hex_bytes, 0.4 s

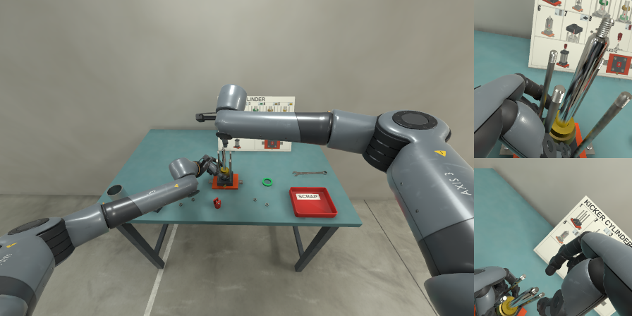R -48 381 528, -1 100 0, -16 0 99, 19, tips 17 22 124, 26 71 125, 6 44 75, -13 41 67. L -63 560 529, 72 70 6, 19 -11 -97, 26, tips 17 -17 124, 26 -75 124, 6 -45 63, -13 -42 57. Base. Head 0 42. Camera 632, 0 67 74, 100 0 0

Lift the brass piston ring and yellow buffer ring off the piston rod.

8178279D2800800800DC880E8237F18087CF7F18008047F08008067F4800800800800800800E2A800800800800800800800800800800800800800800800800800
